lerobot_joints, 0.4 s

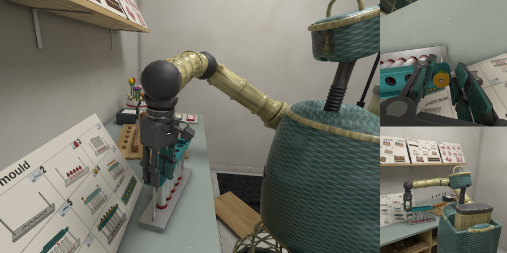R joints 118 -5 91 94 118 86 -61, 480 346 178, 0 1 -100, 34 94 1, 36. Torso joints 406. Base. Camera 282 745 474, 28 -89 -35, -94 -33 8
{"j1.pos": 118.4, "j2.pos": -5.4, "j3.pos": 91.4, "j4.pos": 94.0, "j5.pos": 117.9, "j6.pos": 86.0, "j7.pos": -61.3, "grip.pos": 32, "t1.pos": 406.2, "forward.pos": 0.0, "left.pos": 0.0, "turn_left.pos": 0.0}

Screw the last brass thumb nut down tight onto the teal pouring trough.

{"j1.pos": 114.9, "j2.pos": -5.1, "j3.pos": 94.4, "j4.pos": 94.6, "j5.pos": 115.0, "j6.pos": 89.6, "j7.pos": -86.4, "grip.pos": 32, "t1.pos": 406.2, "forward.pos": 0.0, "left.pos": 0.1, "turn_left.pos": 0.0}
